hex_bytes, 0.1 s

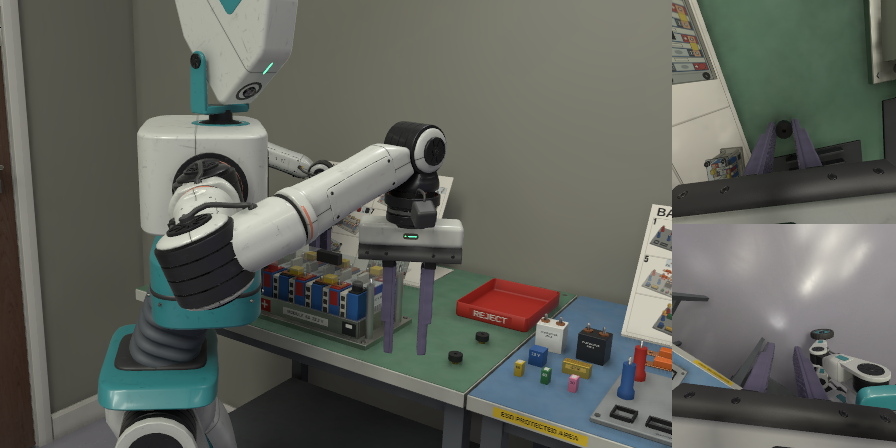R 101 372 862, 0 100 0, -100 0 9, 32. L -29 564 1772, 0 100 0, -64 0 -76, 27. Base. Camera 1399, 1 24 97, 100 -3 0

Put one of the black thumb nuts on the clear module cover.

800800800800800800C0C800800800800800800FFE800800800
